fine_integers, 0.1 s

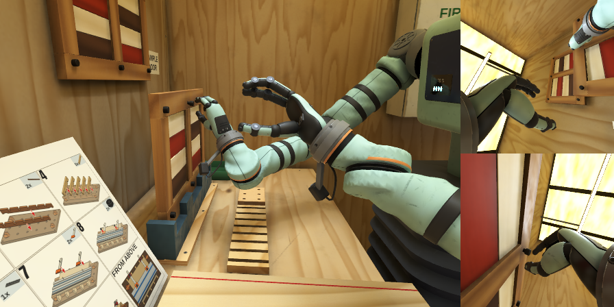R 595 -125 292, 63 -75 20, -1 25 97, 11, tips 13 23 105, 13 56 106, 5 37 61. L 464 147 315, 99 5 12, 5 71 -70, 60, tips 13 -3 105, 18 -75 106, 3 -75 106. Base. Camera 451 593 353, 9 -97 -24, -100 -9 -1
59481,-12489,29216,12593,5708,4554,1074,1312,2310,10457,1306,5567,10582,547,3720,6131,46390,14669,31498,-6000,13520,-6036,5986,1269,-276,10485,1771,-7506,10586,327,-7539,10557,0,0,0

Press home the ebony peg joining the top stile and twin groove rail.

59786,-12663,28752,12588,5692,4535,1073,1311,2322,10457,1263,5613,10577,547,3620,6231,46425,14682,31483,-5994,13521,-6029,5991,1277,-281,10487,1767,-7528,10584,331,-7561,10559,9,-1,1
